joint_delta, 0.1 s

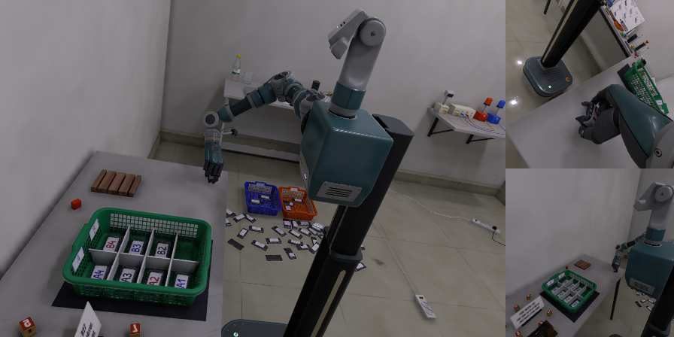R joints 67 83 -104 90 129 -64 -131, 340 -385 29, 13 6 -99, -40 92 1, 26, tips 15 20 125, 15 78 126, 6 44 69, -10 41 63, -21 40 57. Torso joints 764. Base. Camera 371 823 784, -13 -86 -49, -98 4 21

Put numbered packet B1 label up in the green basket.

R528534530540480457543485t499503500i500495499m500500502r500500501l500500501
